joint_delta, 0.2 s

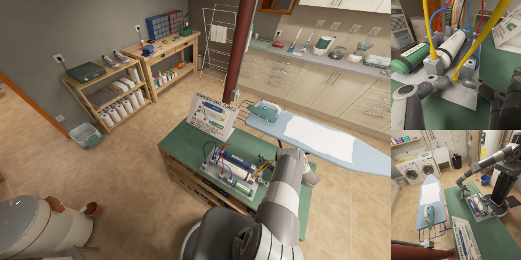R joints 13 96 -38 66 -43 -136 150, 536 -98 44, -2 92 -39, 100 4 3, 24, tips 0 -25 158, 30 125 157, 0 23 161, -30 125 157. Torso joints 926. Base. Camera 13 181 991, 61 21 -76, 33 -95 0

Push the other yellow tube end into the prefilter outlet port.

R495506507497501503494500t500500500i500500500m500501500r500500500 B500500500
